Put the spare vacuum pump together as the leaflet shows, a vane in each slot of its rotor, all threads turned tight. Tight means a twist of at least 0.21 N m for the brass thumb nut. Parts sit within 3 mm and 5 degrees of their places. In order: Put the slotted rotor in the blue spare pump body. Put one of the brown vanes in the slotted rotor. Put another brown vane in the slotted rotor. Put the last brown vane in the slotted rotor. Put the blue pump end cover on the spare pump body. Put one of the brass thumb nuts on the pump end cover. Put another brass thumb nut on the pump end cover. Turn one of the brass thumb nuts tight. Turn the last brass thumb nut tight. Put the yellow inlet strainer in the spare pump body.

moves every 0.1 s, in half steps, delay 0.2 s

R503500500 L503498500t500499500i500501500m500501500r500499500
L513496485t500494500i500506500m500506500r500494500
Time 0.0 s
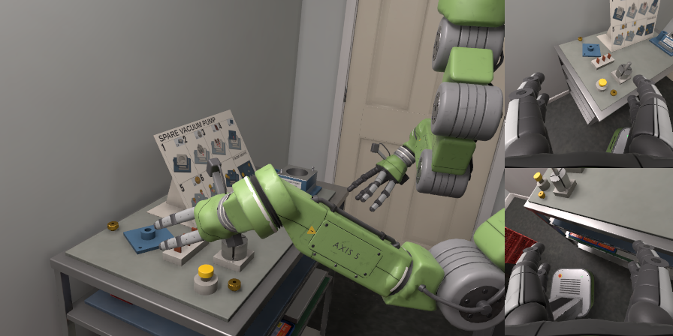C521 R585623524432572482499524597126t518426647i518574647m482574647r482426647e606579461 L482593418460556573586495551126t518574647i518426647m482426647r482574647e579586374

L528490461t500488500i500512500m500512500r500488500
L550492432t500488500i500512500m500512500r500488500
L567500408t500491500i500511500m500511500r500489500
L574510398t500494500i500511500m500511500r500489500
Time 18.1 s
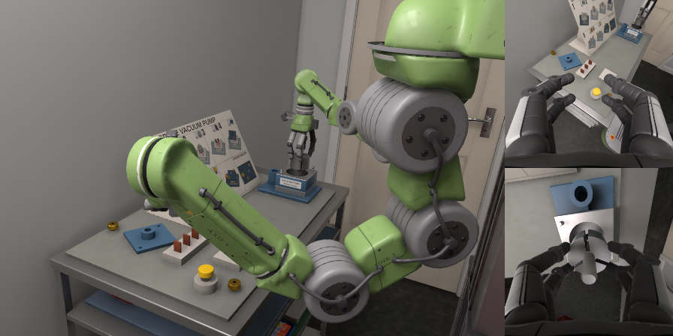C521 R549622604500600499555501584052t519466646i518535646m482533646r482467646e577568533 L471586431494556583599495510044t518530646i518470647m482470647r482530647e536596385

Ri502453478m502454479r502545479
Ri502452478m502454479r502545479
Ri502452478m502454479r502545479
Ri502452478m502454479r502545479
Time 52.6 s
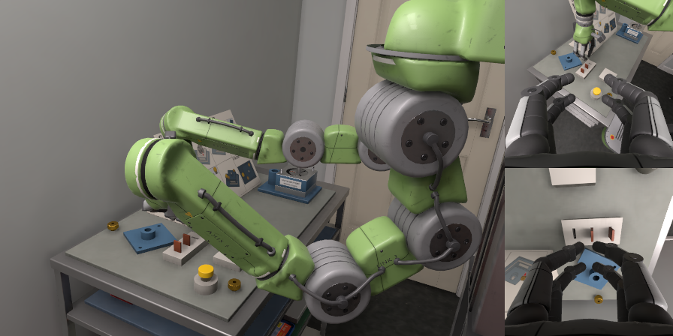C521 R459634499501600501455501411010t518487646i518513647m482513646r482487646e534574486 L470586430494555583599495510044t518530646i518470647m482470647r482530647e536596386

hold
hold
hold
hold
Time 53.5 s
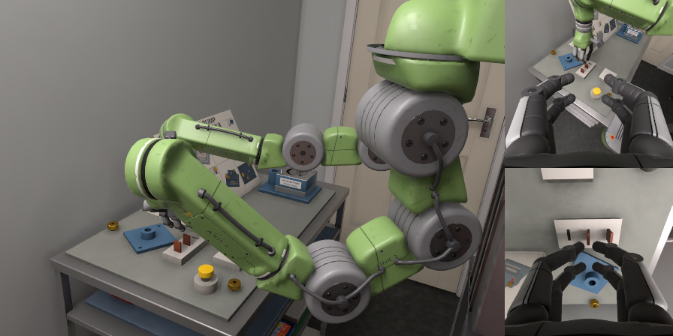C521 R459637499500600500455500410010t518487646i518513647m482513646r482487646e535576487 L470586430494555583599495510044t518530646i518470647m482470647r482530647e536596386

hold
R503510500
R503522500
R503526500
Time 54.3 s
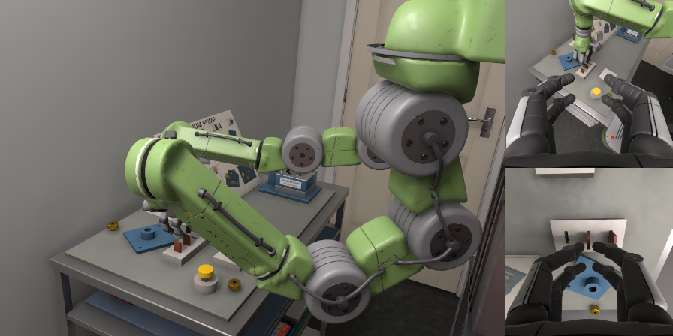C521 R458643499500600500455500411010t518487646i518513647m482513646r482487646e535578487 L470586430494556583599495510044t518530646i518470647m482470647r482530647e536596386

hold
Rt500505500i500495500m500496500r500505500
Rt501500500i500499500m500496500r500505500
Rt500499500m500496500
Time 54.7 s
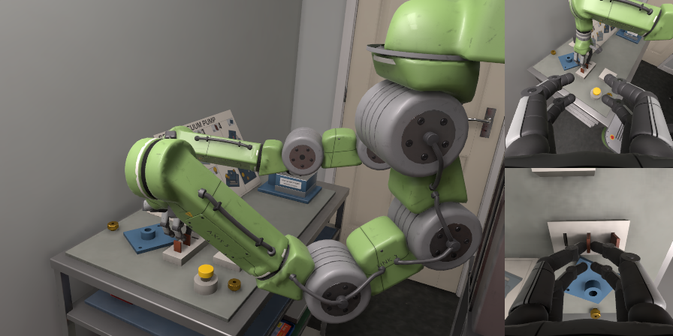C521 R459645499500600500455500410002t518491647i518509647m482509646r482492646e535578487 L470586430494555583599495510044t518530646i518470647m482470647r482530647e536596386

Rt500501500i500497499m500499500r500501500
Rt500506498i500492497m500495498r500505497
Rt500509496i500487495m500491495r500510495
Rt500511495i500485493m500488493r500512493
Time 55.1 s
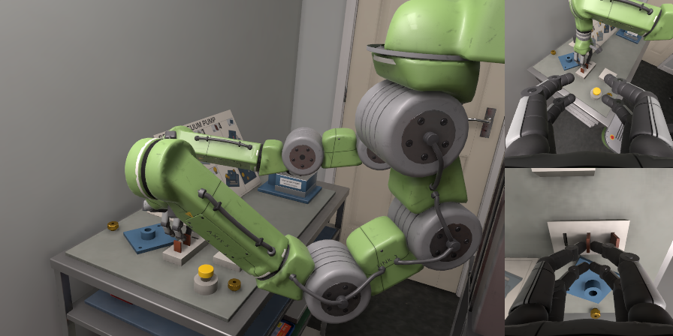C521 R459645499500600500455500410002t519491647i518509647m482507647r482493647e535578487 L470586430494555583599495510044t518530646i518470647m482470647r482530647e536596386

Rm500489494r500511494
Rm500489495r500511495
R503488500
R503478500
R502472501
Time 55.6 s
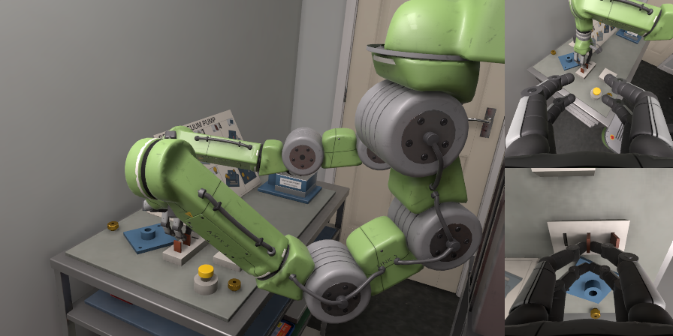C521 R459645499500600500455500411000t519492646i518508647m482506645r482495645e535578487 L470586430494555583599495510044t518530646i518470647m482470647r482530647e536596386

R505472504
R515466516500506500500
R531462532500512500500
R552460558500518500500
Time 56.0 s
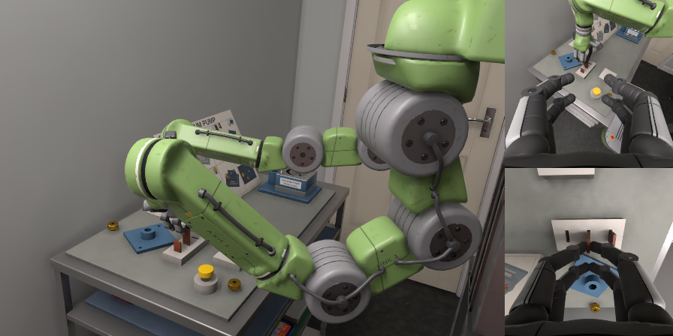C521 R459638500500600500454500411000t519492646i518508647m482506645r482495645e536577487 L470586430494555583599495510044t518530646i518470647m482470647r482530647e536596386

R569462578500522500500
R581468589498524499500e551512535
R583470593498524499500e550512534
R585474594500526497500
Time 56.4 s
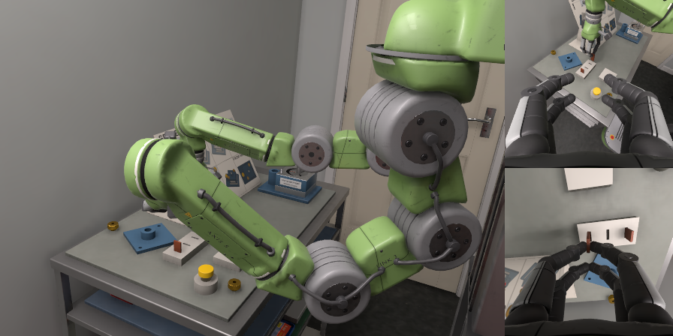C521 R470631512499600500443500418000t519492646i518508647m482506645r482495645e546579493 L470586430494555583599495510044t518530646i518470647m482470647r482530647e536596386

R583476593501526498500
R583480593501524498500
R583480593501524498500
R583480593500526497500
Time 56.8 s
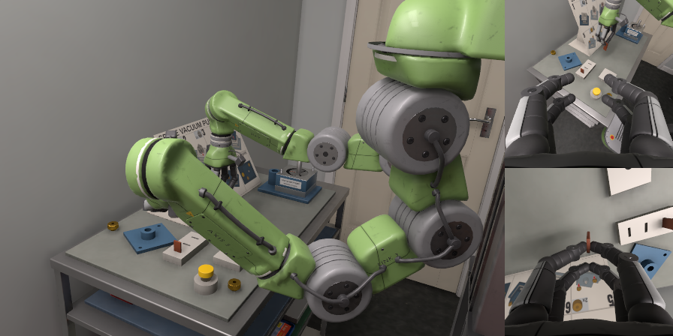C521 R489626534499600500428500431000t519492646i518508647m482506645r482495645e556580499 L470586430494555583599495510044t518530646i518470647m482470647r482530647e536596386

R583480593500526497500
R583482593500524500500
R583484593501524498500
R584484591501526498500e526494539
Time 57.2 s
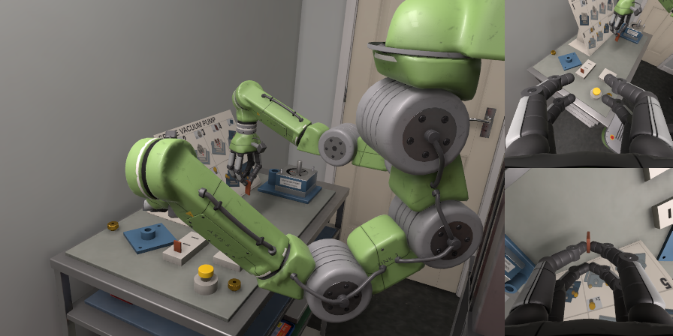C521 R504622552500600499418500443000t519492646i518508647m482506645r482495645e564578506 L471586430494555583599495510044t518530646i518470647m482470647r482530647e536596386

R582484592501526498500e524494542
R582486592501524498500e524492545
R582486592501524498500e523488547
R584490591502524501500e522490551 Le497498500
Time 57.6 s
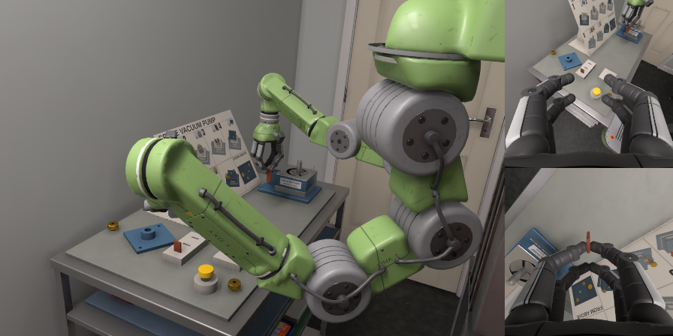C521 R521619571500600499409500459000t519492646i518508647m482506645r482495645e569576515 L471586430494556583599495510044t518530646i518470647m482470647r482530647e536596386

R583492590502524501500e523490554 Le500496500
R579496585501524498500
R571502579501522498500
R555512560503518500500
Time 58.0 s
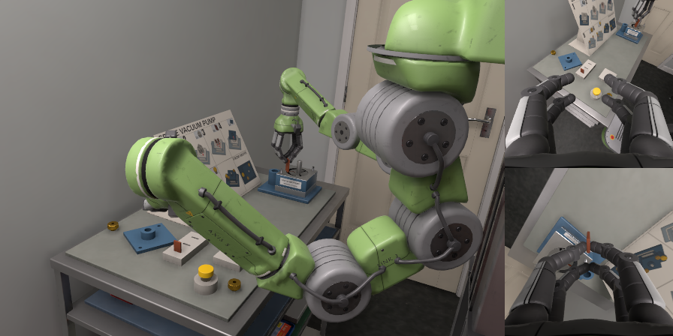C521 R540618593500600499402500478000t519492646i518508647m482506645r482495645e574573527 L471586430494556583599495510044t518530646i518470647m482470647r482530647e536596386

R538520540503512500500
R517524517503506500500
R505522504
R501520496
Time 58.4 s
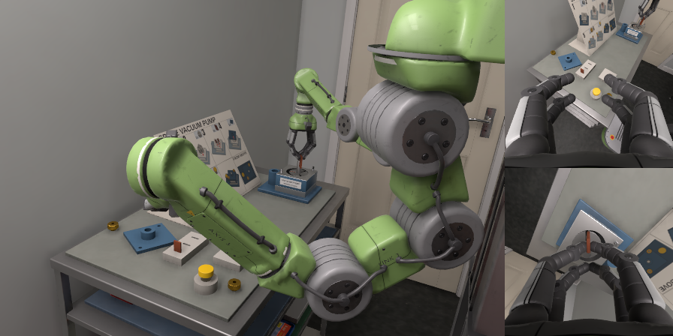C521 R549622603500600499401500487000t519492646i518508647m482506645r482495645e577573533 L471586430494556583599495510044t518530646i518470647m482470647r482530647e536596386

R501516496
hold
hold
R500498497
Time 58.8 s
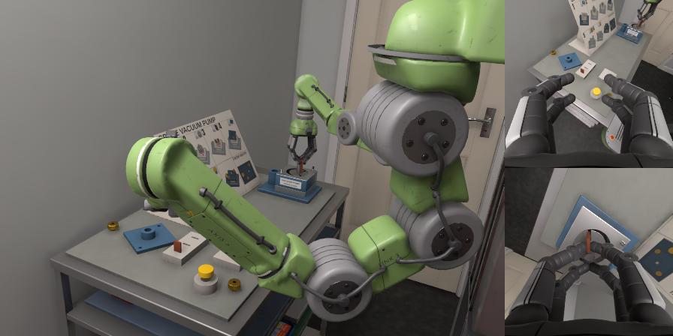C521 R549625603500600500401500488000t519492646i518508647m482506645r482495645e577575532 L471586430494556583599495510044t518530646i518470647m482470647r482530647e536596386

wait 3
R501498496
R499498494
hold
hold
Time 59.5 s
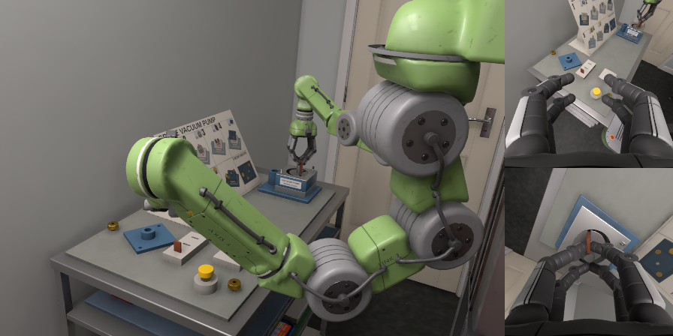C521 R549625603500600500401500487000t519492646i518508647m482506645r482495645e577575532 L471586430494556583599495510044t518530646i518470647m482470647r482530647e536596386

hold
R501500498
R500504500498498499500
R500504500
hold
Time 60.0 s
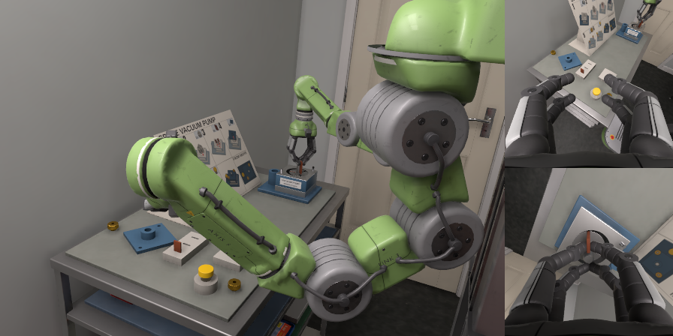C521 R549626603501600500401501487000t519492646i518508647m482506645r482495645e577575532 L471586430494556583599495510044t518530646i518470647m482470647r482530647e536596386

hold
hold
R502500497502500501500
R502502497
R502508497
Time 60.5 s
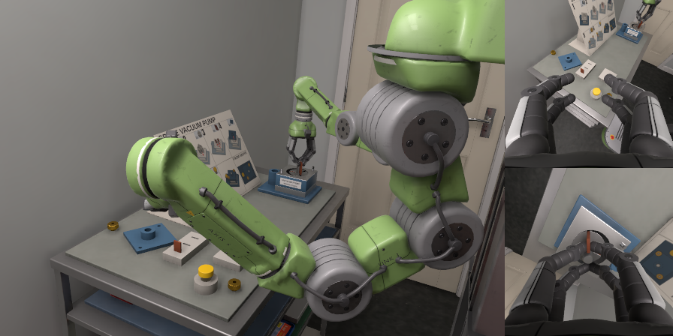C521 R548626603501600499401501486000t519492646i518508647m482506645r482495645e577575532 L471586430494556583599495510044t518530646i518470647m482470647r482530647e536596386

R502512497
R502518497502500501500
R500522497504500501500
R501522496506500502500
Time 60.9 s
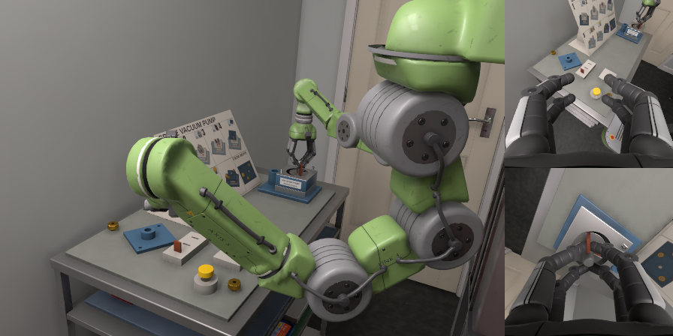C521 R549629603500600500401500487000t519492646i518508647m482506645r482495645e577577532 L471586430494556583599495510044t518530646i518470647m482470647r482530647e536596386

R500518497
R501510498
R501502498503500500500
hold
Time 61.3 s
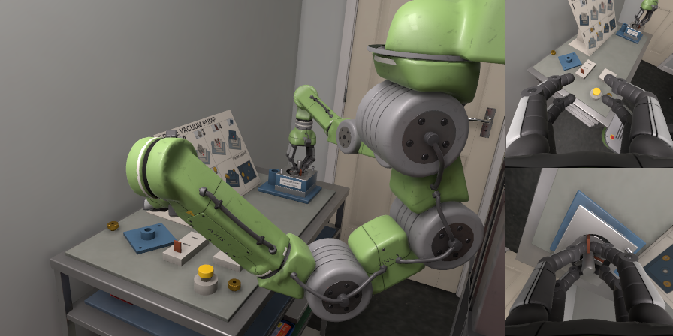C521 R548633603499600503401500486000t519492646i518508647m482506645r482495645e578580530 L471586430494556583599495510044t518530646i518470647m482470647r482530647e536596386

hold
Rt500507497i500489495m500492496r500508496
Rt500502499i500496499m500497499r500503499
Rt500499500i500501500m500501500r500499500
Rt500499500m500501500r500499500
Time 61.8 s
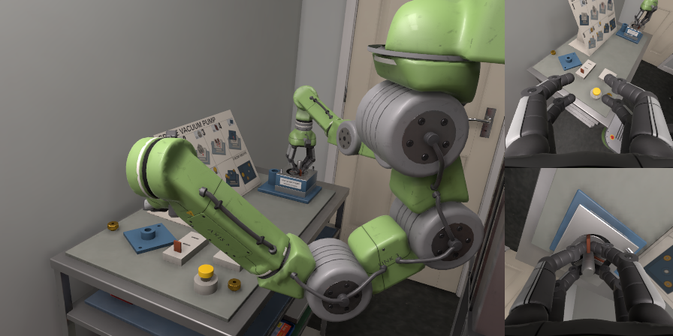C521 R549633603500600504401500486001t519491647i518508647m482507646r482494646e578581530 L471586430494556583599495510044t518530646i518470647m482470647r482530647e536596386

Rt500498500i500502500m500502500r500498500
Rt500498500i500502500m500502500r500498500
Rt500496500i500505500m500504500r500495500
Rm500505501r500494501
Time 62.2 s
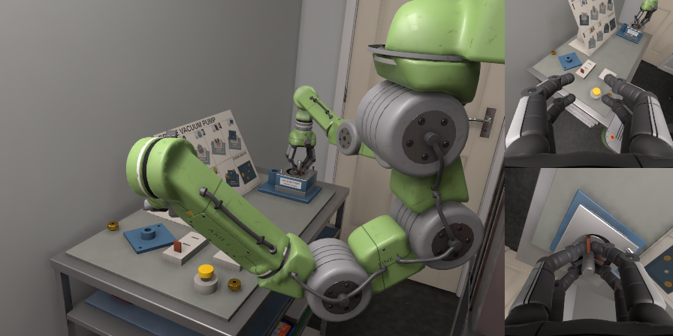C521 R549633603500600504401500486005t519489647i518510647m482508646r482492646e578581530 L471586430494556583599495510044t518530646i518470647m482470647r482530647e536596386

hold
Rm500503501
R501496498m500502500r500498500
R501480498
R501462498
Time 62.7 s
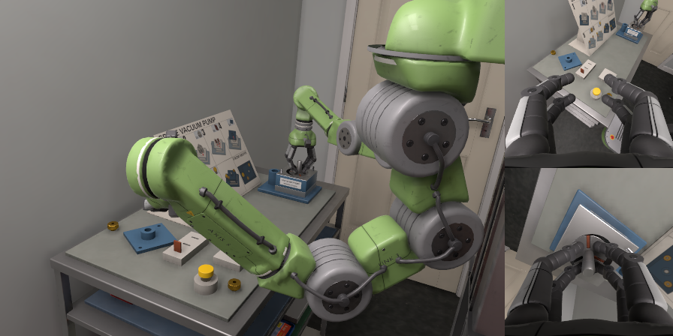C521 R549633603500600504401500486013t519486647i518514647m482513647r482487647e578581530 L471586430494556583599495510044t518530646i518470647m482470647r482530647e536596386

R502446497
R502444497500504500500t500498500i500502500m500503500r500498500
R504460498501532498500t500492500i500508500m500508500r500492500
R505480496505564496500t500487500i500513500m500513500r500487500
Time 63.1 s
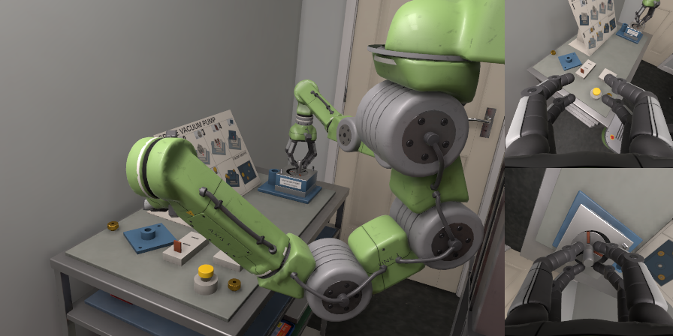C521 R549625603500600504401500487013t519486647i518515647m482514646r482486646e578576530 L471586430494556583599495510044t518530646i518470647m482470647r482530647e536596386

R508492496508586496500m500512500r500488500e497496488
R511496495510596497500t500493500m500508500e498498486
R512496497514598498500e498496486 Le494504501
R514498495516598499500e499498484
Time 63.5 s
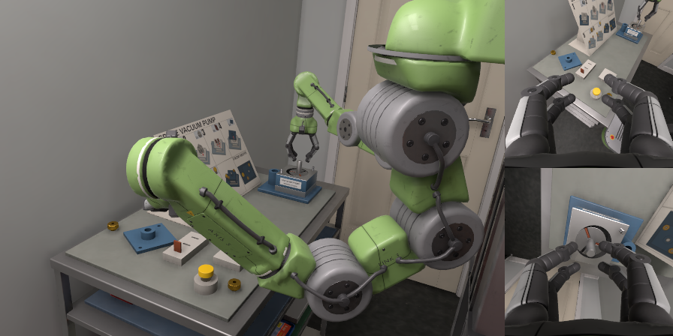C521 R550622603505600508409501542038t519473647i518527647m482527646r482473647e577574528 L471586430494556583599495510044t518530646i518470647m482470647r482530647e536595386

R514500495516598502500e498502486
R511498495518594503500
R511500495516582502500
R506506495513564502500
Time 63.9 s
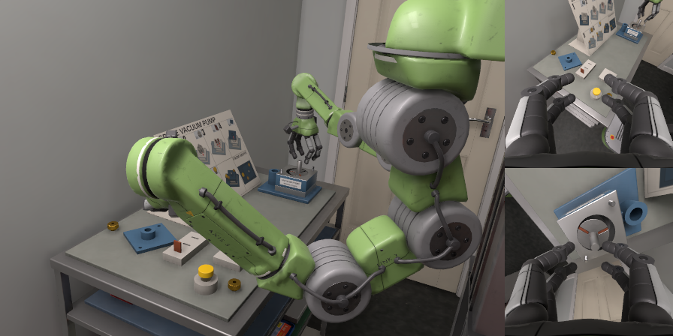C521 R553621603511599513451494587040t519472647i518528647m482528646r482472647e577574525 L471586430494556583599495510044t518530646i518470647m482470647r482530647e536596386

R502520497509536501500
R502534497
R501536498
R501528498
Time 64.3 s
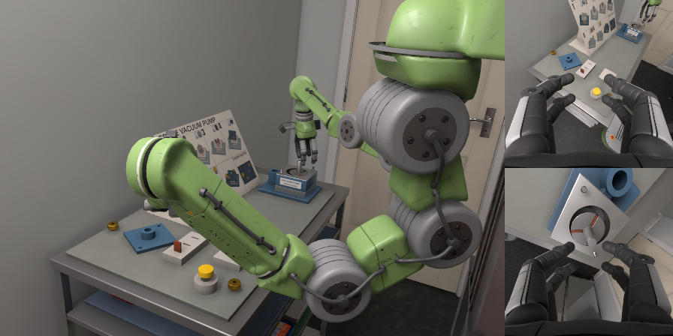C521 R554625602516598515487487598040t519472647i518528647m482528646r482472647e577576524 L471586430494556583599495510044t518530646i518470647m482470647r482530647e536596386

R501514498
hold
hold
R503506500502502501500
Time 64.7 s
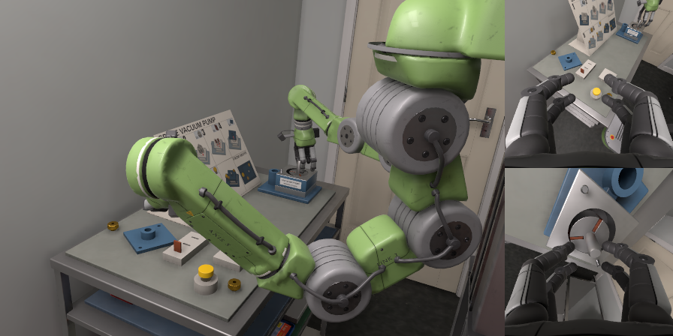C521 R554630602516598515487487598040t519472647i518528647m482528646r482472647e577577523 L471586430494556583599495510044t518530646i518470647m482470647r482530647e536596386

R502514501
R502516501
R501510498
R501504498
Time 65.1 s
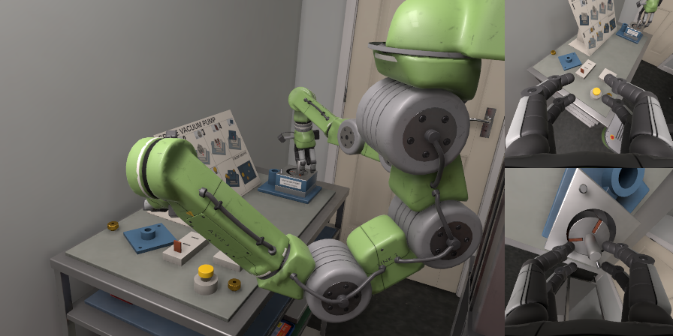C521 R554632603515598516488486598040t519472647i518528647m482528646r482472647e577578523 L471586430494556583599495510044t518530646i518470647m482470647r482530647e536596386

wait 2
R498496499
R497492500
R497496500
R498502499
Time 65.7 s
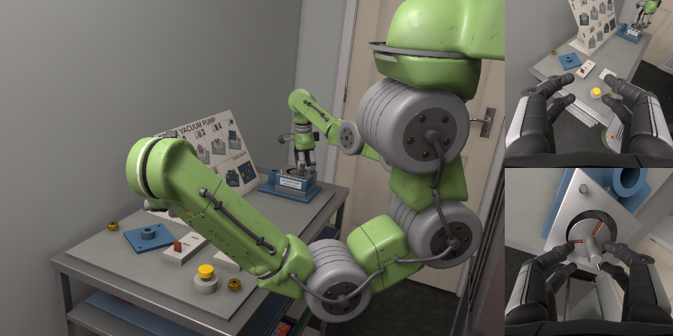C521 R553632603515598516487486598040t519472647i518528647m482528646r482472647e577578524 L471586430494556583599495510044t518530646i518470647m482470647r482530647e536596386

hold
R502500497
hold
hold
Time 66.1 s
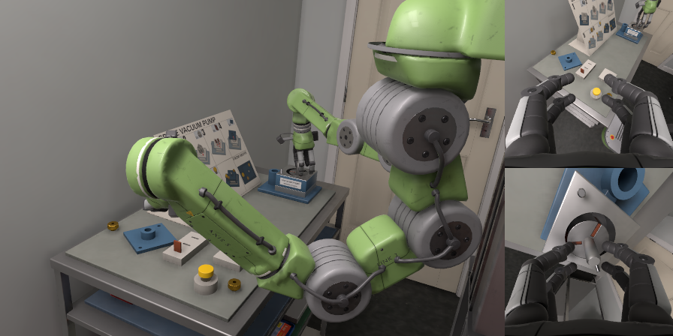C521 R553633603515598516487486598040t519472647i518528647m482528646r482472647e577578524 L471586430494556583599495510044t518530646i518470647m482470647r482530647e536596386

R502500501
R500498503
R502482501
R501464498
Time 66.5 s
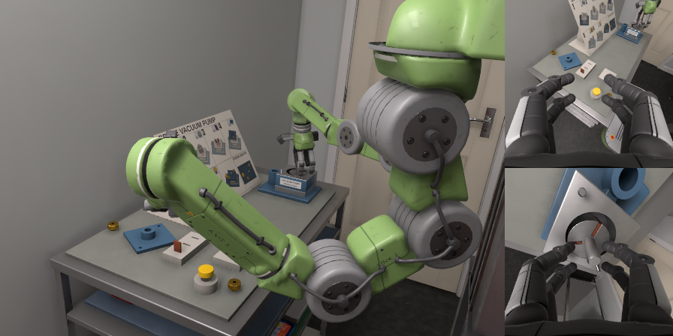C521 R553633603515598516487486598040t519472647i518528647m482528646r482472647e577578524 L471586430494556583599495510044t518530646i518470647m482470647r482530647e536596386

R501452498
R501454498
R501466498
R501482498
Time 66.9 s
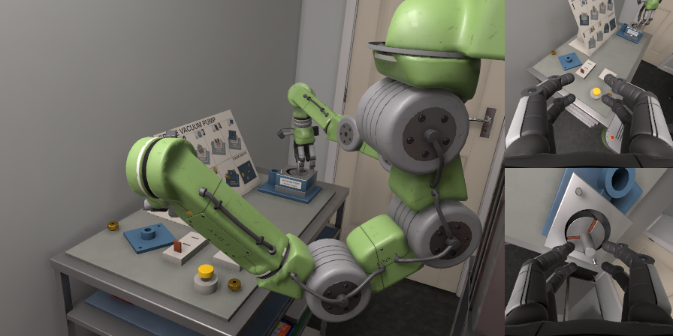C521 R553626604515598516487486598040t519472647i518528647m482528646r482472647e577574525 L471586430494556583599495510044t518530646i518470647m482470647r482530647e536596386

R501492498
hold
hold
hold
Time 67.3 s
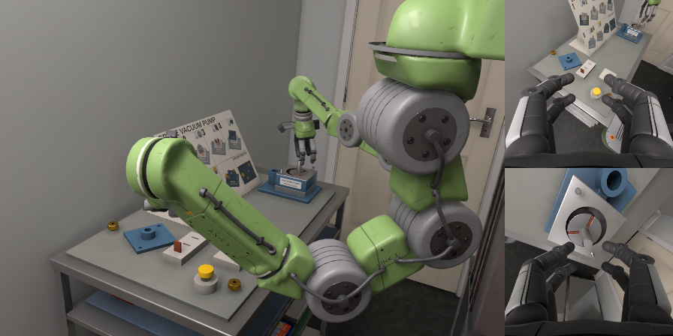C521 R553622604515598516487486598040t519472647i518528647m482528646r482472647e577573525 L471586430494556583599495510044t518530646i518470647m482470647r482530647e536596386

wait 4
R501492498
R498486496t500503500i500496500m500497500r500503500
R483478483504502505500t500509500i500490500m500492500r500508500
R466474465505506511500t500513500i500487500m500488500r500512500
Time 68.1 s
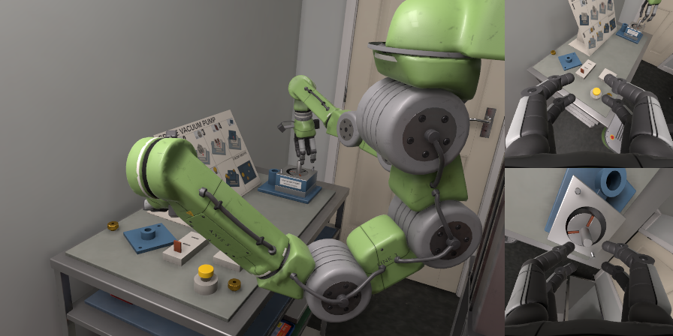C521 R553621604515598516488486598039t519472647i518527647m482528646r482472647e576573525 L471586430494556583599495510044t518530646i518470647m482470647r482530647e536596386

R442478440506508519500t500512500i500492500m500488500r500512500
R420486419507510525500t500506500i500493499m500495500r500505500e500518438
R411492405507512528500t500503500m500495500r500505500e502526430
R410496402507512528500t500505498i500490497m500493498r500507498e505526429
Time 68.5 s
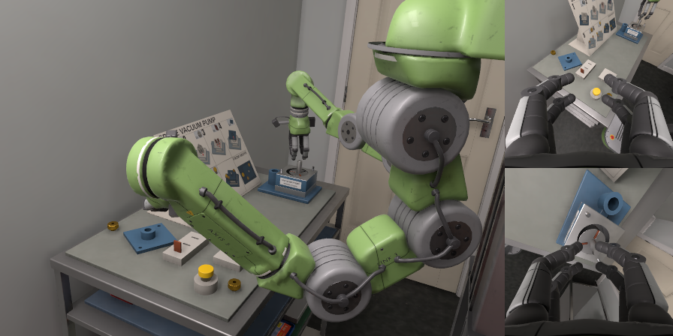C521 R539617590502598521496479598014t519486647i518516647m482516647r482484647e577574516 L471586430494556583599495510044t518530646i518470647m482470647r482530647e536596386

R412502401506512529500t500501500i500499500m500498500r500502500e509526430
R413506399506512529500m500499500r500501500e511528434 Le497500500
R414506397503510530500i500503501
R417506397503510530500
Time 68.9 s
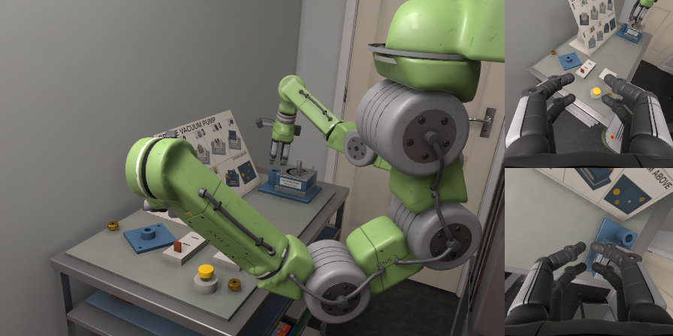C521 R522617572487596526508475596008t519488646i518512646m482513646r482488646e579580501 L470586430494556583599495510044t518530646i518470647m482470647r482530647e536596386

R419508394502510531500
R420510392502510531500
R422512393502510531500
R425512393500510530500
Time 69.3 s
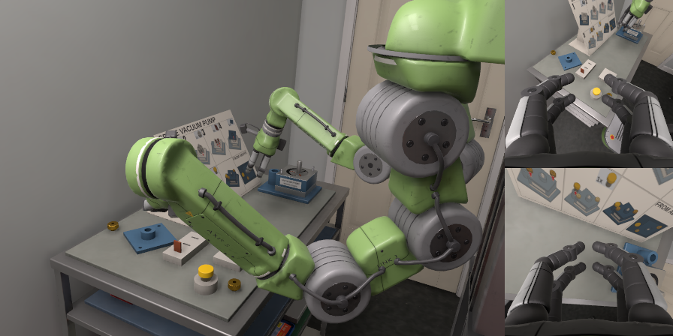C521 R501619548467589531522476594010t519487647i518513646m482513646r482487646e583585488 L471586430494556583599495510044t518530646i518470647m482470647r482530647e536596386

R426512391499508532500
R429512391499508532500
R431516388499508532500
R432516386499508532500
